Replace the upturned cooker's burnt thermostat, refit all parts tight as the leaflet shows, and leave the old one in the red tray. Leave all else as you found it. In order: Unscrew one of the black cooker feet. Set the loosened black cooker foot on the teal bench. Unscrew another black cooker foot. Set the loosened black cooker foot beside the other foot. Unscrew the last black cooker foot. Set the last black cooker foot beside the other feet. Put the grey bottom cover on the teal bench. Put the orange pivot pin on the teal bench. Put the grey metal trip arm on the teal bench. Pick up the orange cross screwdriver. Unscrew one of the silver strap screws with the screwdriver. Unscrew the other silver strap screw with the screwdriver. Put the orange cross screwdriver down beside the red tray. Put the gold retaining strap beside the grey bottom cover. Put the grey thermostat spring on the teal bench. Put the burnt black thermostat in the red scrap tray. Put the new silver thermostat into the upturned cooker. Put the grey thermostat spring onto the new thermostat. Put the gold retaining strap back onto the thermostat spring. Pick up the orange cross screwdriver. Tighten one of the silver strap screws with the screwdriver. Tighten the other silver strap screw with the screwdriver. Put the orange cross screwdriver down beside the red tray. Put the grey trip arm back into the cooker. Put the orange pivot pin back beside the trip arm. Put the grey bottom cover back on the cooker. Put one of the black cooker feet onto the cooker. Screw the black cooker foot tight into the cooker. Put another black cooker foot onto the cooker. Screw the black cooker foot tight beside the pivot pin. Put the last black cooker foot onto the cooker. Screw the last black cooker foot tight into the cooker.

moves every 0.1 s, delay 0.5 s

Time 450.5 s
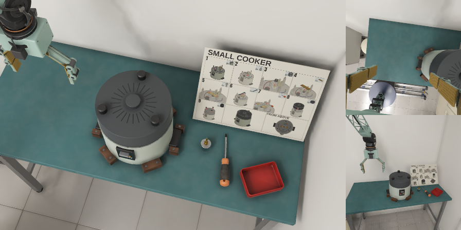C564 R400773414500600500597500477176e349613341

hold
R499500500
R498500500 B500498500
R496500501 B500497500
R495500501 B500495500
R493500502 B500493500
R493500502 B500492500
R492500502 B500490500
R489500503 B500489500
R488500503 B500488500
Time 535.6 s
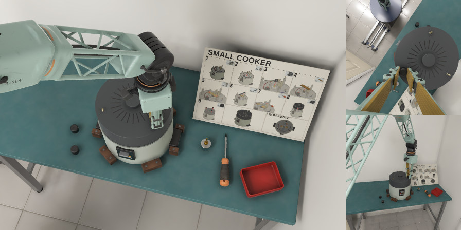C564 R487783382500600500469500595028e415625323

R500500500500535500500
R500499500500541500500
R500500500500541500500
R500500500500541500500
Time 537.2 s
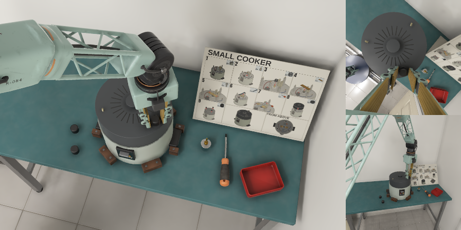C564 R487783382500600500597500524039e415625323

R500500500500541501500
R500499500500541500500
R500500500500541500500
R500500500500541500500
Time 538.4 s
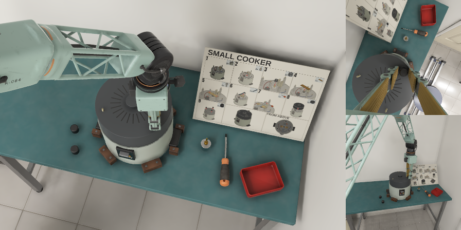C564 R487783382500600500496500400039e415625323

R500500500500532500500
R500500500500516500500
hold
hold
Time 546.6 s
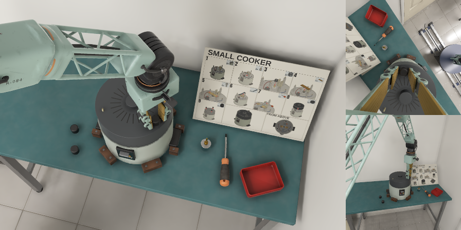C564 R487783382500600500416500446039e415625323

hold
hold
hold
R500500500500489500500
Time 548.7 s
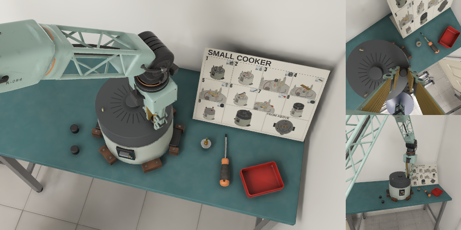C564 R487783381500600500565500424029e415625323

R500500500500459500500
R500500500500459500500
R500500501500459500500
R500500501500458500500
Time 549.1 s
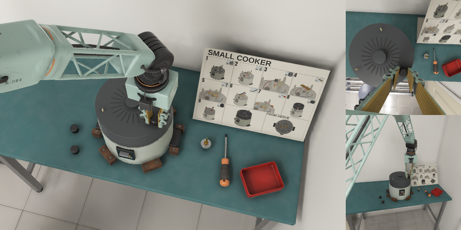C564 R487783381500600500597500476029e415625323

R500500501500458500500
R500500500500459500500
R500500500500459500500
R500500500500459500500
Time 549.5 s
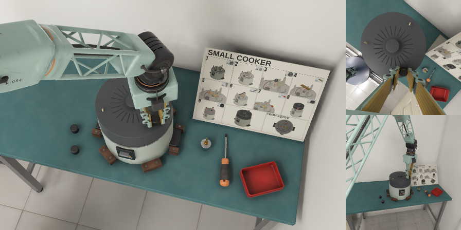C564 R487783381500600500593500536029e415625323

R500500501500459500500
R500500501500459500500
R500500500500459500500
R500500500500461500510
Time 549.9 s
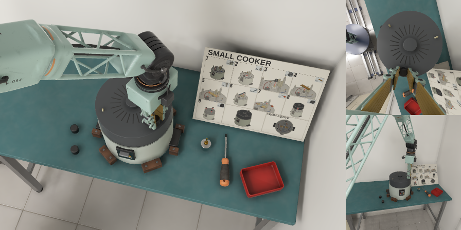C564 R487783381500600500555500584029e415625323

R500500500500474500500
R500500500500490500500
hold
hold
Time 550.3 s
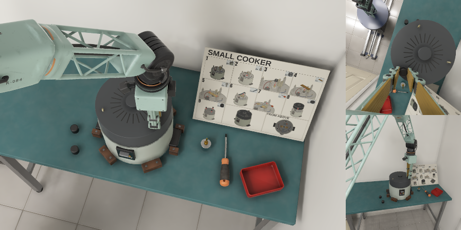C564 R487783382500600500496500600029e415625323

hold
R500500500500517500500
R500500500500534500500
R500500500500542500500
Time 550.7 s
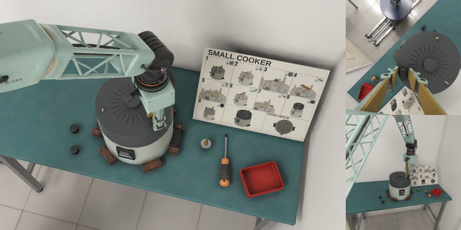C564 R487783382500600500459500591039e415625323

R500500500500542500500
R500500500500541500500
R500500500500541500500
R500500500500541500500
R500500500500541500500
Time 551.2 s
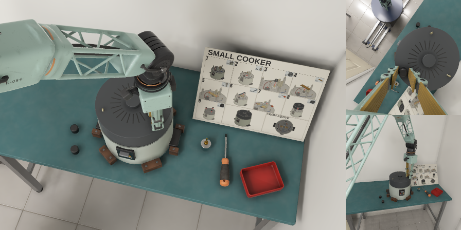C564 R487783382500600500482500598039e415625323

R500500500500541500500
R500500500500541500500
R500500500500541500500
R500500500500541500500
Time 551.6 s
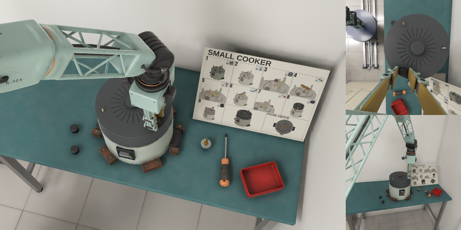C564 R487783382500600500543500590039e415625323

R500500500500541500500
R500500501500541500500
R500500501500542500500
R500500500500541500500
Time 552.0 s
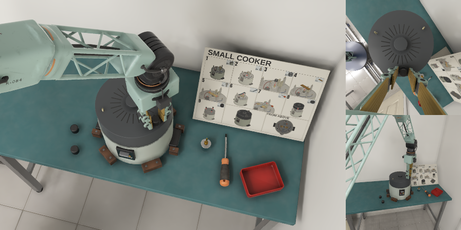C564 R487783382500600500587500549039e415625323

R500500500500541500500
R500500500500541500500
R500500500500541500500
R500500500500541500500
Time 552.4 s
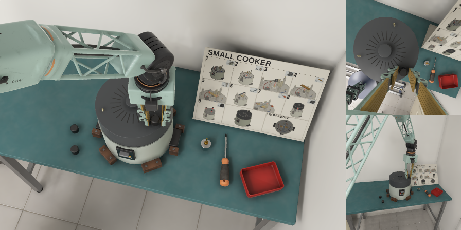C564 R487783382500600500599500489039e415625323

R500500500500541500500
R500500500500541500500
R500500500500541500500
R500500500500541500500
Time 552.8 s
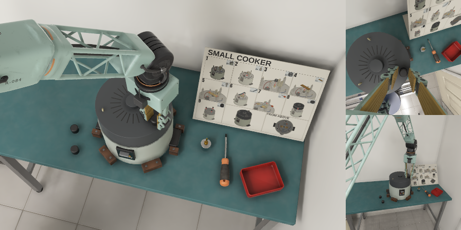C564 R487783382500600500574500433039e415625323

R500500500500541500500
R500500500500541500500
R500500500501541500500
R500500500501541500500
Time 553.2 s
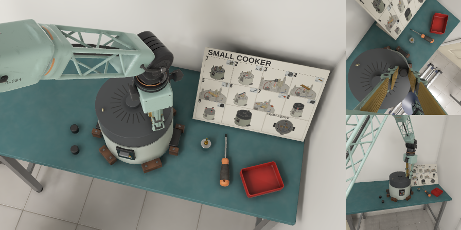C564 R487783382500600500522500402039e415625323

R500500500500541500500
R500500500500535501500
R500500500500519500500
hold
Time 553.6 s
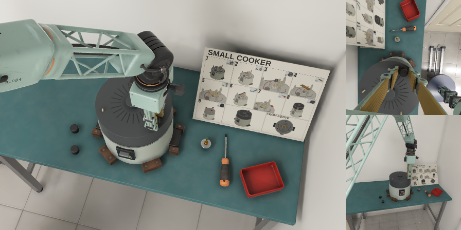C564 R487783382500600500462500408039e415625323

R499500501500500500500
R500500500500500500461
hold
R500500500
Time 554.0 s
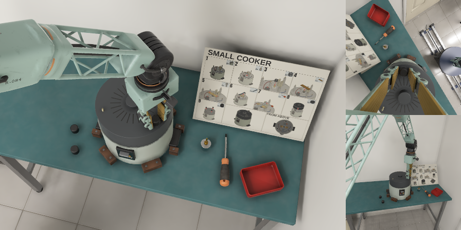C564 R487783382500600500417500444039e415625323

hold
hold
hold
R500500500500493500500
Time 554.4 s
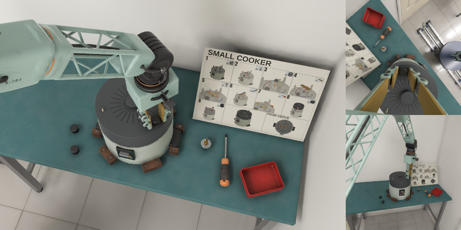C564 R487783382500600500414500449039e415625323

R500500500500477500500
R500500500500464500500
R500500500500459500500
R500500500500459500500
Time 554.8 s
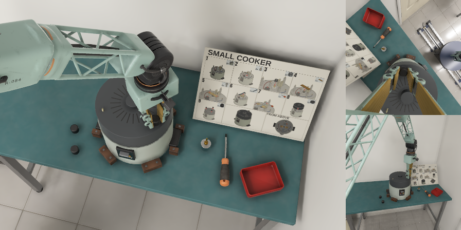C564 R487783382500600500414500449029e415625323

R500501500500459500500
R500501500500459500500
R500501500500459500500
R500501500500459500500
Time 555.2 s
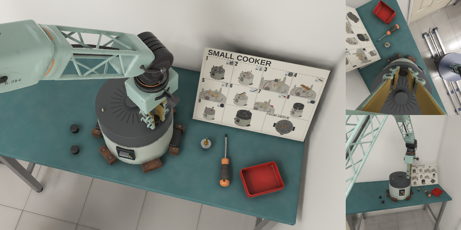C564 R487783382500600500433500425029e415625323

R500501500500459500500
R500501500500459500500
R500501501500459500500
R500501501500459500500
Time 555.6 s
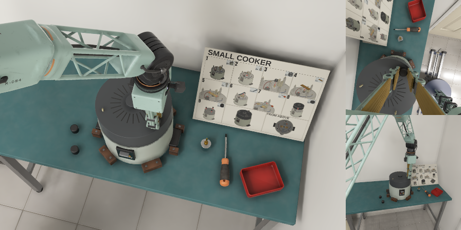C564 R487783381500600500489500401029e415625323

R500501500500458500500
R500501500500458500500
R500501500500459500500
R500501501500459500500
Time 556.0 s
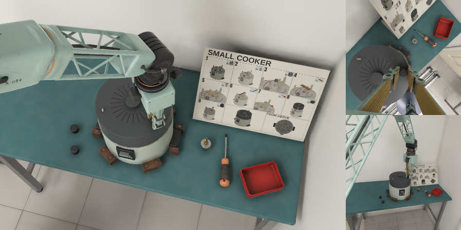C564 R487783381500600500548500412029e415625323

R500501501500459500500
R500501501501459500500
R500501500501459500500
R500501500500459500500
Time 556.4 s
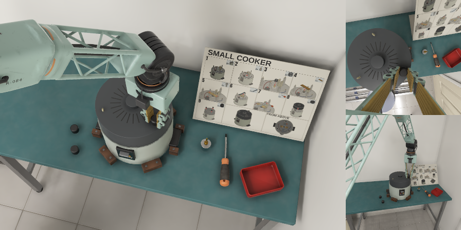C564 R487783381500600500590500457029e415625323

R500501501500459500500
R500501501500459500500
R500501500500459500500
R500501500500459500500
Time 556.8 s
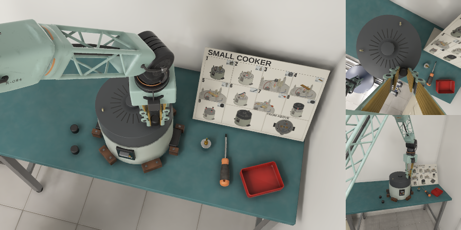C564 R487783381500600500599500517029e415625323

R500501500501459500500
R500501501500459500500
R500501500500459500500
R500501500501459500500
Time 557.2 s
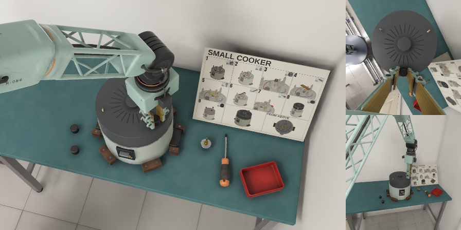C564 R487783381500600500571500571029e415625323

R500501500501459500500
R500500500500469500500
R500498500500486500500
R500497500500497500500
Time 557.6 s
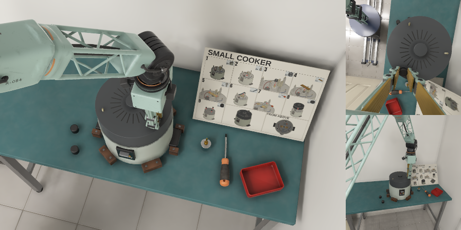C564 R487783382500600500517500599029e415625323

hold
hold
R500499500
R500492500
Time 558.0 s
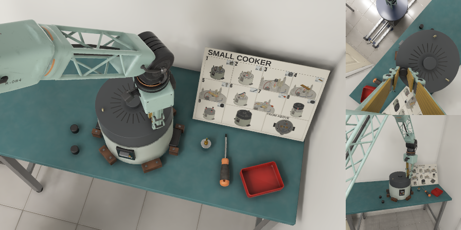C564 R487783382500600500461500592029e415625323

R497483500500501500500
R485473500500508500500
R471469501500516500500
R456474502499522500500
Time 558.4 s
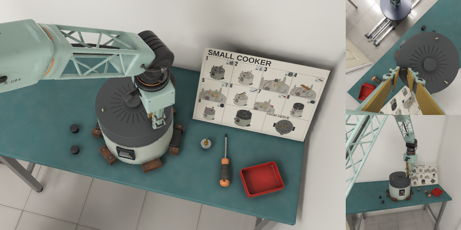C564 R487782382500600500459500591029e415625323

R447485503499524501500
R443496504499526502500
R442500503499526502500
R442503503500526502500
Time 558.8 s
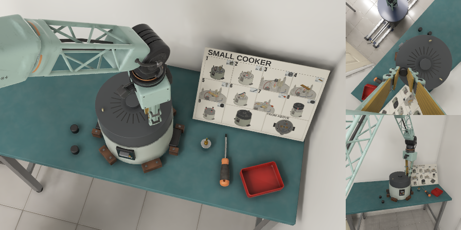C564 R483774382500600501467499594029e411621321

R442506502500527502500
R443510502500527503500
R445515503500526503500
R446520503500526503500
